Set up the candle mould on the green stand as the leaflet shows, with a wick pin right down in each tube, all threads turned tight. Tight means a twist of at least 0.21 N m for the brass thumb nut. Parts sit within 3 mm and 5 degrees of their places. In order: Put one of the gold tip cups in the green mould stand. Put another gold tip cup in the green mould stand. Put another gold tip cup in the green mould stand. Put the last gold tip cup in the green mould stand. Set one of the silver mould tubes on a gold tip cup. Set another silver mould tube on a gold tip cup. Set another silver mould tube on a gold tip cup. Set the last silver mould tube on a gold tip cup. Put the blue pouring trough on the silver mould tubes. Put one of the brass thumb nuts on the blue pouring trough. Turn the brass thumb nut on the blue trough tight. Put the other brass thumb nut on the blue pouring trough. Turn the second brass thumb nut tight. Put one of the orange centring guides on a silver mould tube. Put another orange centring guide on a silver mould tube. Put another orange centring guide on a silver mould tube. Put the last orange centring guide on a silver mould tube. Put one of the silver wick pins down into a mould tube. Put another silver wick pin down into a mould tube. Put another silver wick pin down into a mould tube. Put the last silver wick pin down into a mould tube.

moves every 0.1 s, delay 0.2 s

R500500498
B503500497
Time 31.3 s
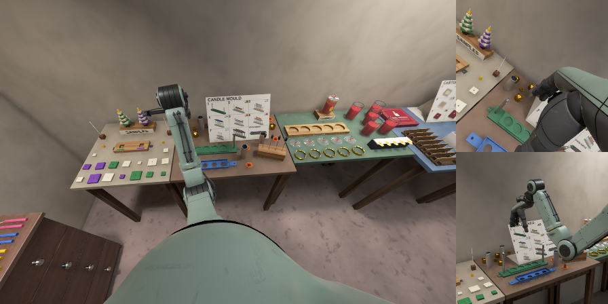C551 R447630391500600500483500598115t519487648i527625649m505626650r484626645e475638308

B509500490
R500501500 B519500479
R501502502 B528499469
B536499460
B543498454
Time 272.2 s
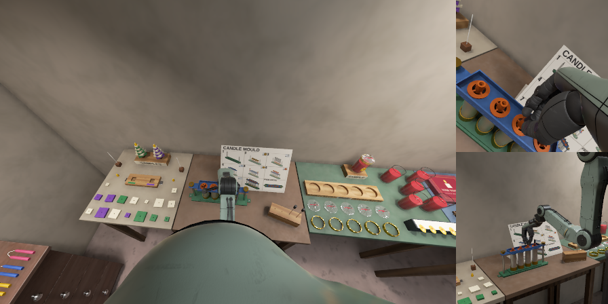C551 R493702357499600502497498600010t519542649i531570650m508572650r487551569e498667243

R500494500m500499500r500499506
R500486500r500499504
R504480499r500499502
R509476498i500499500r500499502
R522479494r500500501
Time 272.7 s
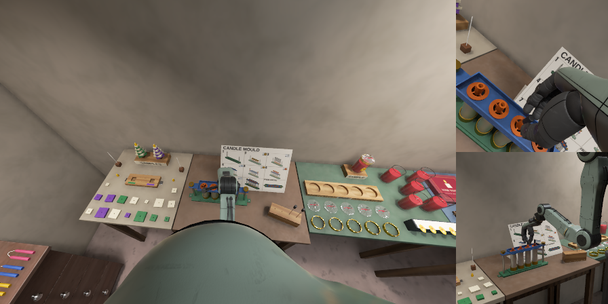C551 R493699357499600502497498600017t519538649i531575650m508574650r487549578e498667243

R537487488
R546493485
R550496484
R551499484499500499500
R551500485
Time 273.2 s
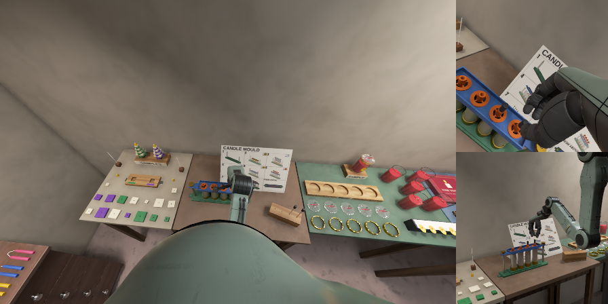C551 R508690352498600502497498600017t519538649i531574650m508574650r487548579e498667244

R550500485
R551500484499500499500
R552501484
R552501484498500499500
R551502484
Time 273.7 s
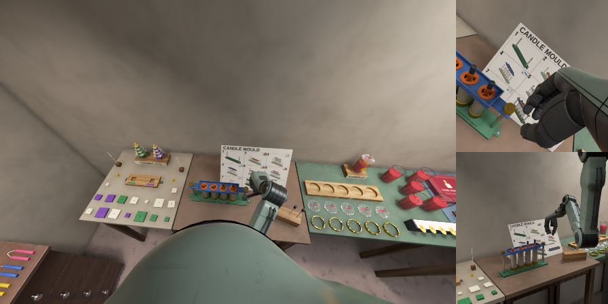C551 R539690343499600502496498600017t519538649i531574650m508574650r487548580e500667248

R550502485
R550504485
R550505484
R547506485
R542506487
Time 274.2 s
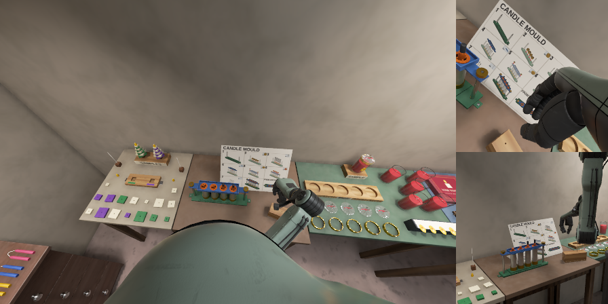C551 R564691335499600501496499600017t519538649i531574650m508574650r487548580e509666254

R532506491
R521506494
R510504496
hold
R500500500
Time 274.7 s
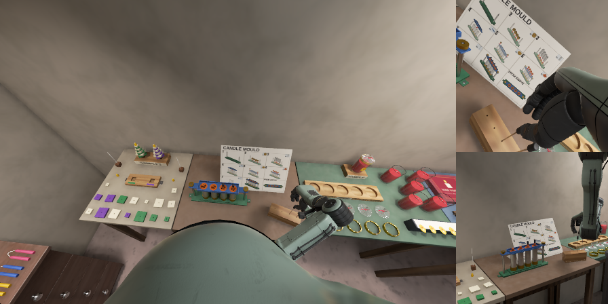C551 R585695328499600501496499600017t519538649i531574650m508574650r487548580e520663258

hold
hold
R500504500
R500510499
R500514498
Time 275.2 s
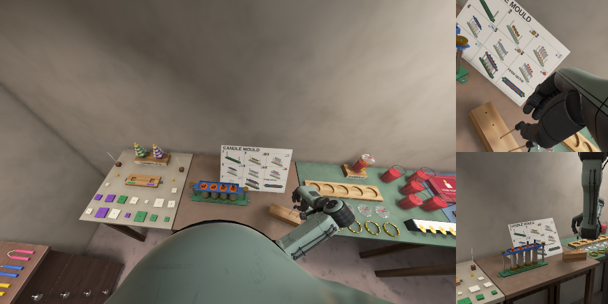C551 R586695328500600500496500600017t519538649i531574650m508574650r487548580e521663258

R500515499i500498500
R500514499t500504500i500495500m500497500
R500512500t500505500i500494499m500495500
R500507500t500505500i500493499
Rt500505500i500494500m500495500
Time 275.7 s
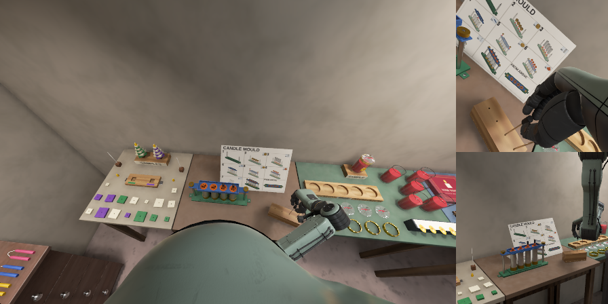C551 R586703328499600500496500600011t519541649i531570650m508572650r487548580e519664257

R500500500t500505500m500495500
Rt500501500i500499500m500499500
R500501500t501504498i499499499m500499499r500500499
Rt501507497i499498498m500498498r500500496
hold
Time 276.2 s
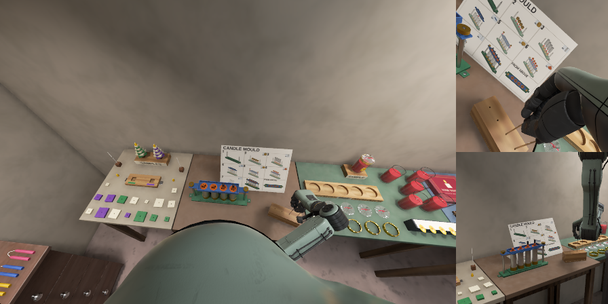C551 R586703328500600500496500600005t519543649i531565650m508568650r487548579e519664257

Rt500507498i499496499m500496499r500500496
Rr500500497
Rr500500497
Rr500500497
hold
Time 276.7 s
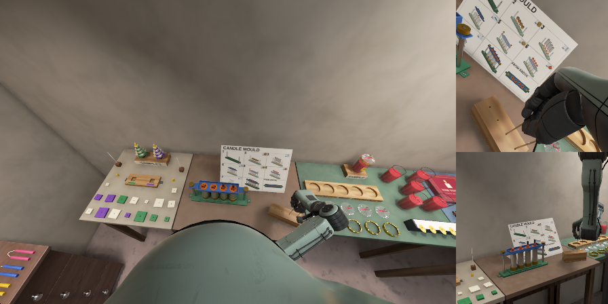C551 R586704328500600500496500600003t519544648i530565650m508568650r487548574e519664256

Ri500497499r500501498
R500495500
R500486500
R500476500r500501498
R500470500
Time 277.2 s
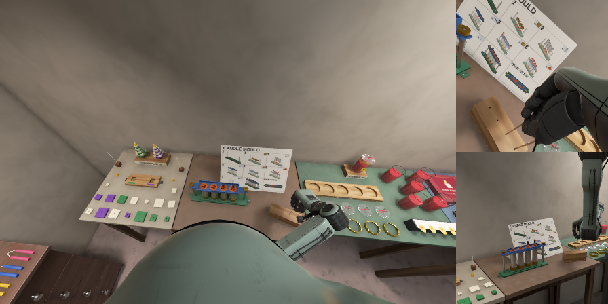C551 R586701328500600500496500600003t519544648i531565650m508568650r487549571e519664257

R499466501
R498464502499500500500
R493462508
R485461517
R478462524
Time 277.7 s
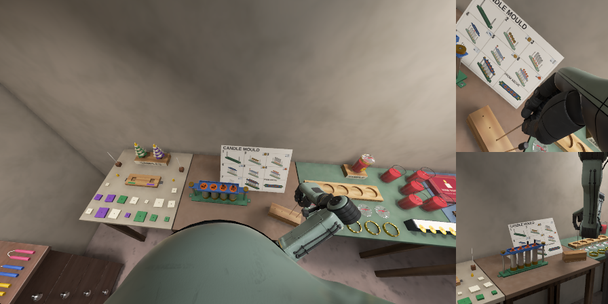C551 R584682329500600500496500600003t520545648i531565650m508568650r487550569e524662260

R473465528
R471468530
R470470532501500501500
R470473533
R468475533
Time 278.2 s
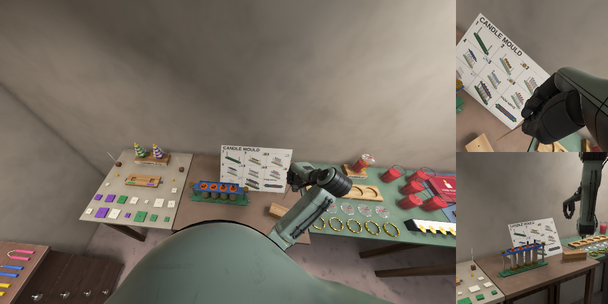C551 R570663344500600500497500600003t520545648i531565650m508568650r487550569e526660270

R467478535
R466483536
R463489534501500500500
R459495530
R454499521
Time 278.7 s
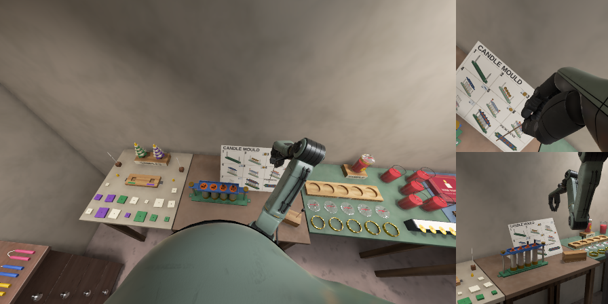C551 R553653362500600500497500600003t520545648i531565650m508568650r487550569e525656281

R450500511
R448500502502500500500
R448500496
R448500492
R448500489
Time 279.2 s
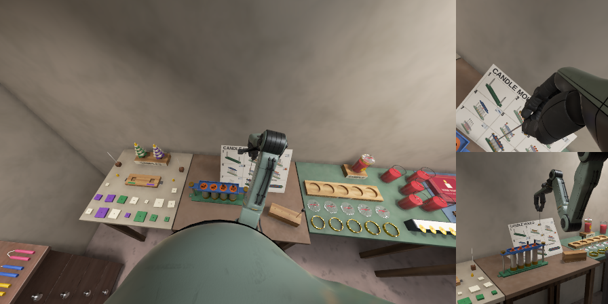C551 R527652369501600502497499600003t520545648i531565650m508568650r487550569e513658284

R449500488
R449500487501499501500
R448500487
R449501487
R456505489
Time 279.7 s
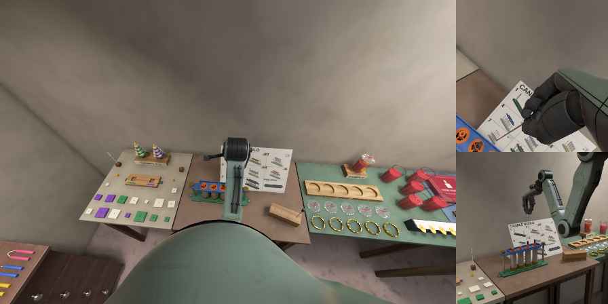C551 R495652363501600503496497600003t520545648i531565650m508568650r487550569e499662276

R466510492
R479514495
R492516498
R500512499t500506499m499496498r500501500
hold
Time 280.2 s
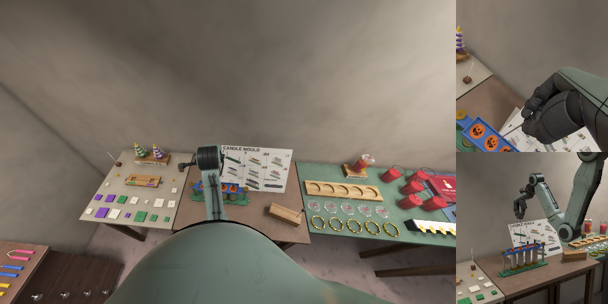C551 R479657359501600503496497600003t520545648i531565650m508568650r487550569e494664270

hold
hold
R499504501501500500500
R499508501
R499509500501500499500
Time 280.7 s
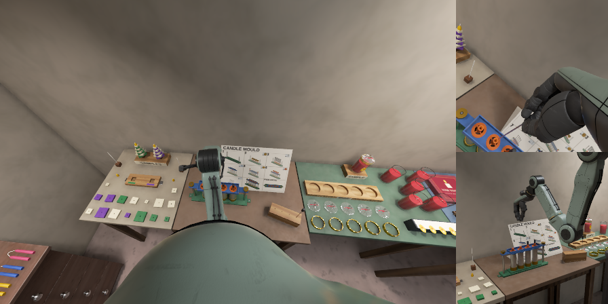C551 R479660359500600503496497600002t520545649i531564650m508568650r487551569e495664267

R500508500
R500508500
R500507500
R500505500
R500503500
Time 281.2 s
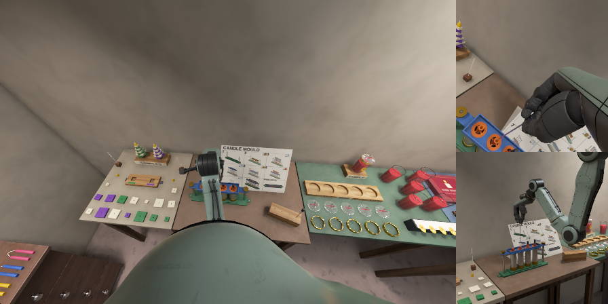C551 R479664359501600504496496600002t520545649i531564650m508567649r487551569e495665263

hold
hold
R500497500
R500493500
R500490500
R500491500
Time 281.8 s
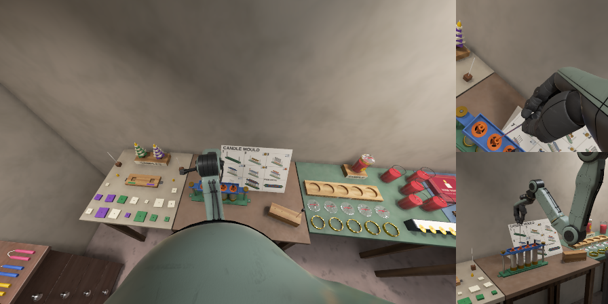C551 R479663359501600504496496600002t519545649i531564650m508567649r487551569e495665264

R500494500
hold
hold
hold
R500504500499500501500
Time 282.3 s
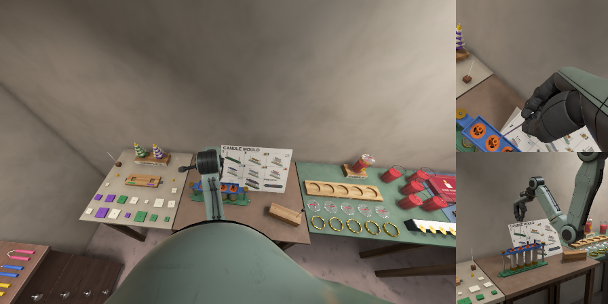C551 R479660359501600504496496600002t519545649i531564650m508567649r487551569e494665266

R500508499
R501509499499500501500
R500508500
R500507500
R500506499
